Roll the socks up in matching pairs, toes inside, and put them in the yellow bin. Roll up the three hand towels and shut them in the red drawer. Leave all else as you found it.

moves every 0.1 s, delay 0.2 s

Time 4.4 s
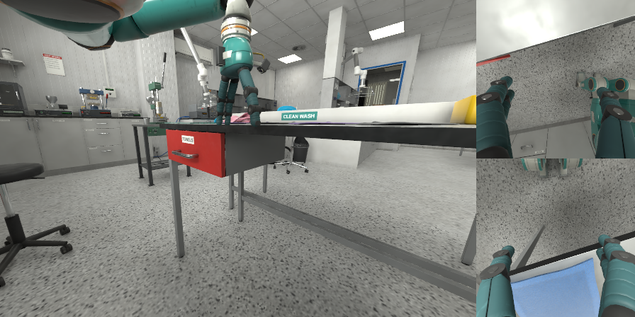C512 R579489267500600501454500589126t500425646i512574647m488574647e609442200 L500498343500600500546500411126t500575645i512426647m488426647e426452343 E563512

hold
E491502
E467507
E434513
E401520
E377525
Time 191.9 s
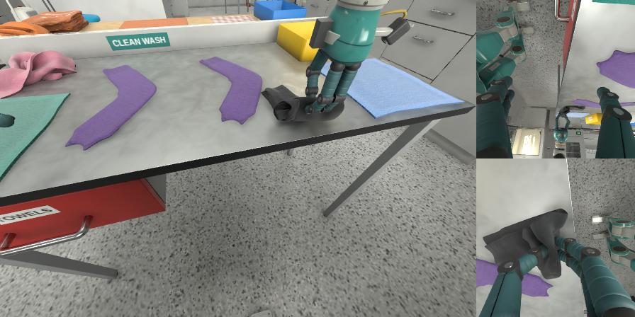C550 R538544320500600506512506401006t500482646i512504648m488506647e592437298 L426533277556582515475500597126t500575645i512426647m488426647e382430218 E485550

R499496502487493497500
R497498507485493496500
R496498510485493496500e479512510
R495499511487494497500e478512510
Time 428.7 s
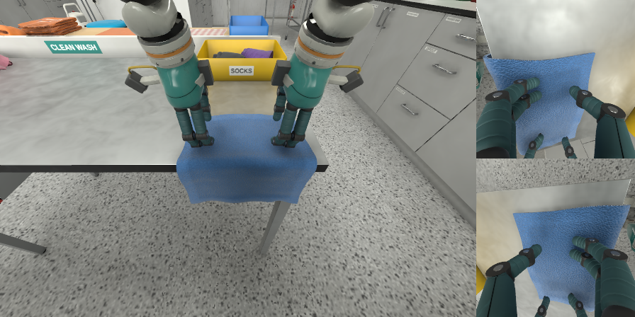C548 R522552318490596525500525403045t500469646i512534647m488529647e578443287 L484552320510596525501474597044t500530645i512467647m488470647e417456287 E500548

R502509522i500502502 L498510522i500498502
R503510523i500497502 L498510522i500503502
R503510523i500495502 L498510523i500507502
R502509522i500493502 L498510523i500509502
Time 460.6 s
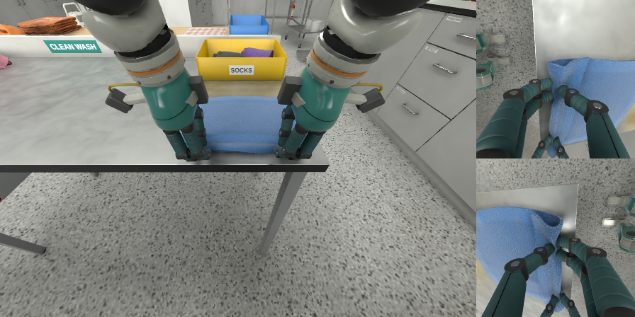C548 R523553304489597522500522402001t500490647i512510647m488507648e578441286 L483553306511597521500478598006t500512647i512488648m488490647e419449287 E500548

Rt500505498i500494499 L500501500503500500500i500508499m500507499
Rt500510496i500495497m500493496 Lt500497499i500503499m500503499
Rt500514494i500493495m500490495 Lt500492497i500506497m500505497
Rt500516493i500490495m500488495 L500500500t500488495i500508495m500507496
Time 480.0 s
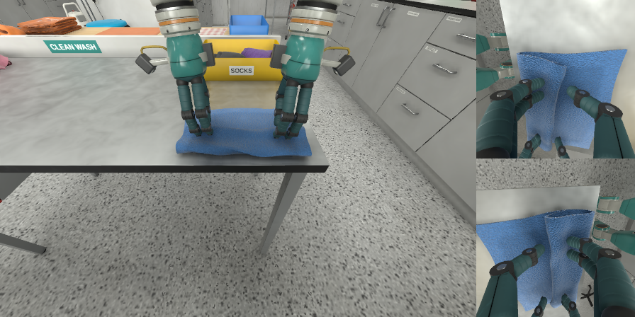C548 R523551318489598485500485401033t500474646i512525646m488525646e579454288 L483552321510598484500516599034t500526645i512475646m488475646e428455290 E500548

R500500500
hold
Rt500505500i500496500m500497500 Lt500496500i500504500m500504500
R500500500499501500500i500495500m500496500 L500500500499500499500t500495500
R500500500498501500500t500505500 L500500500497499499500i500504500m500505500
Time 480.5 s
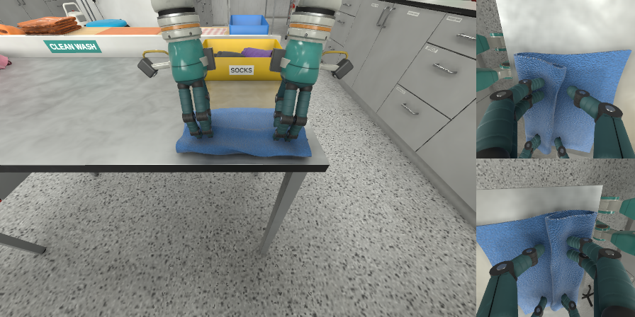C548 R523552318489598485500484401033t500474646i512525646m488525646e578454288 L483553322510598484500516599034t500526645i512475646m488475646e429456290 E500548

R500500500497501500500t500505500i500495500m500496500 L500500501496499500500t500495500i500505500m500505500
R500500500496501500500t500505500i500495500m500496500 L501500501496499500500t500495500m500505500
R500500501495501500500t500505500i500495500m500496500 L501500501496499500500t500495500i500505500m500505500
R500500501495501500500t500505500i500495500m500496500 L500500500496499500500t500495500i500505500m500505500
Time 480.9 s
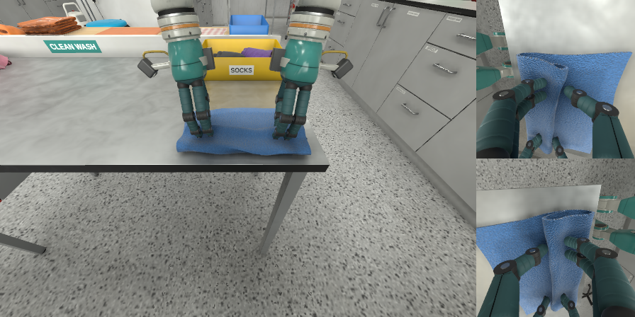C548 R523552318489598482498482402024t500480646i512520647m488521646e577455288 L483553321511597480499520598025t500521645i512479646m488479646e429458290 E500548

R500500501494501501500t500505500i500495500m500496500 L500500500494499500500t500495500i500505500m500505500
R500500501493501501500t500505500i500495500m500496500 L500500502493499500500t500495500i500505500m500505500
R500501501491501500500t500506500i500494500m500496501 L500501502491499500500t500495500i500505500m500505500
R500500501490501500500t500506499i500494499m500496500 L499501502490499500500t500495500i500505500m500505500
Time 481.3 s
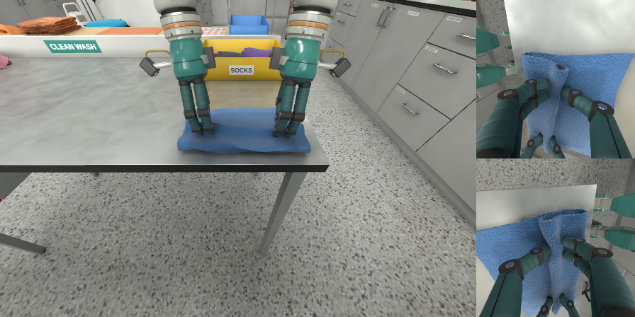C548 R523552318488596475497474403013t500486646i512515647m488517646e576458289 L484552321511596474497527596014t500515645i512484647m488484647e431461290 E500548

R500501500489501500500t500506499i500494499m500495500 L500501502489499499500t500495500i500506500m500506500
R500501500489501501500t500506499i500494499m500494499 L500501500489500499500t500495500i500506500m500506500
R500501499492501501500i500494500m500494500 L500501498493500500500t500494499i500507499m500507499
R500500498497501500500t500501499m500493499 L500500498497499500500t500498499i500508499m500508499
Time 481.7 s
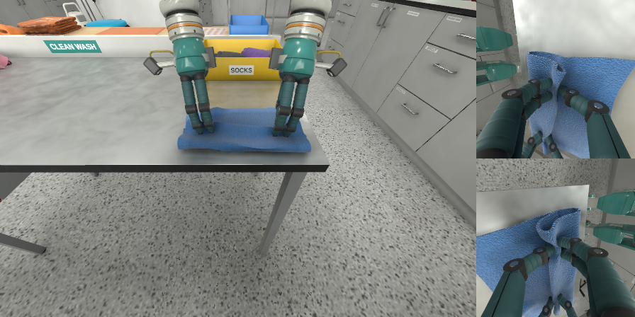C548 R523552318488591461496460408005t500490646i512511647m488514647e572464289 L483552322512591460496541591006t500511646i512487647m488488647e437468290 E500548

R500499498499501500500t500501499i500493499m500493499 Li500509498m500509498
R500500499i500492499m500492499 L500501499499499500500i500509498m500504498
R500501500499501500500i500493499m500493499 Li500510498
Rm500492499 L500501500500499500500t500493497i500507497m500507497
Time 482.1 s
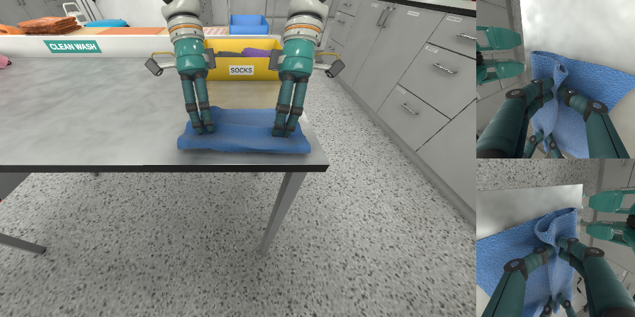C548 R522552317486588455495454412003t500490647i512508648m488511648e570468289 L483552321513588454496547588004t500511647i512490649m488490649e439471290 E500548

R500500500500501500500m500492499 L500500500500499500500t500489495i500510495m500511496
Rt500507498i500494498m500495498 Lt500486494i500512494m500514495
Rt500511495i500491496m500493496 Lt500486494i500512494
Rt500516493i500488494m500490494
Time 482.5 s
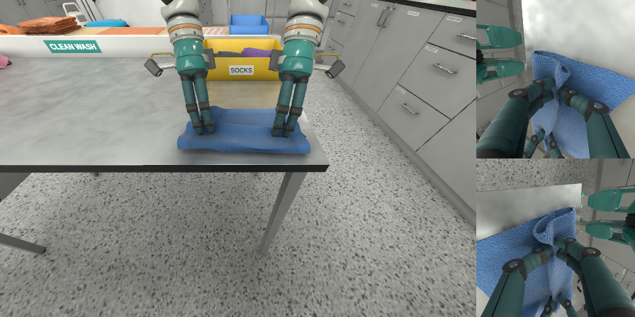C548 R522552317486588454494453412001t500487647i512505648m488507648e570468289 L484552321514587453494548588003t500512646i512492649m488491648e439471290 E500548

Ri500487494m500489495
R500498500500499500500 L500499499
R500496500501498500500 L500497498501501500500
R500494499502497500500e500490500 L500495497502503500500e497489501
R500492498502496500500 L500493495502504500500
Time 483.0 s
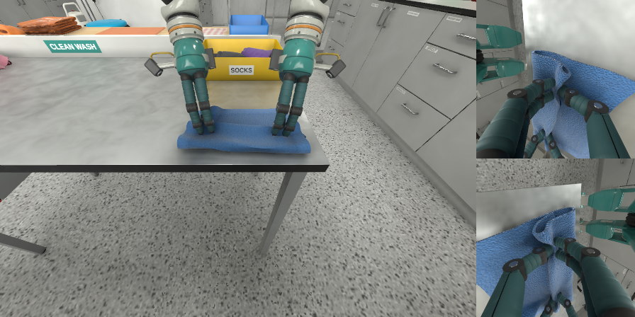C548 R523551317486588454493453412000t500488647i512504648m488506647e570468290 L484552321514587453494548588002t500511646i512492648m488492648e439471290 E500548

R499492497502496500500 L500492494502504500500
R500495496502497500500 L500495493502503500500
R500495496502499500500 L500495493
R500495496502500500500 L500495493501501500500
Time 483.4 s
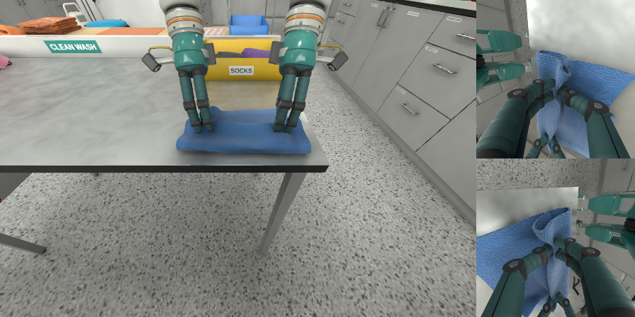C548 R523549317488589456498455411000t500488647i512504648m488506647e571464289 L484550319512589455498545589002t500511646i512492648m488492648e437466290 E500548

R500496494 L500495493
R500496493501500500500 L500496492501500500500
R500497492501500500500 L500497492
R500498492501500500500 L500497491501500500500
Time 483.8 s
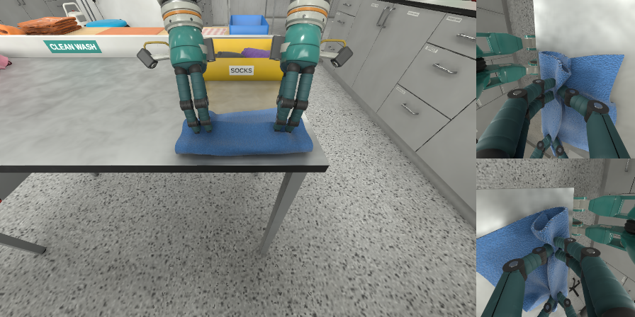C548 R522547314489590458499458409000t500488647i512504648m488506647e573461289 L484548316510590457500543590002t500511646i512492648m488493648e433463290 E500548

R500499493501500500500 L500498493501500500500
R500499495 L500498495501500500500
R500500497
hold
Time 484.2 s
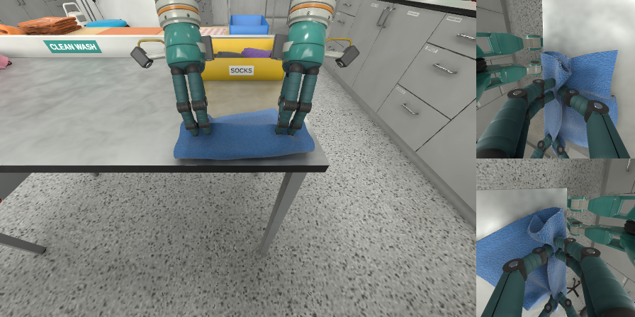C548 R522546311489591460499459409000t500488647i512504648m488506647e576458289 L483546313510590459500542591002t500511646i512492648m488493648e430460290 E500548

hold
hold
R500500501 L500501502
L500502504499500500500
R500500502 L500503507498500500500
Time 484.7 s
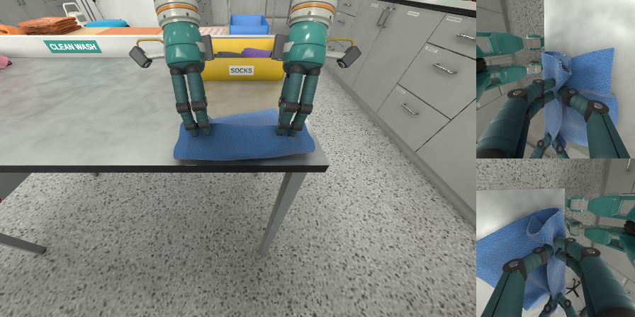C548 R523545310489591460499459409000t500488647i512504648m488506647e577458288 L484546312511591459500541591002t500511646i512492648m488493648e429459290 E500548

R500500503499500500500 L500503510498500500500
R500500504 L500504511498500500500
R500500503 L500504510497500500500
R500499503499500500500 L500504510497500500500
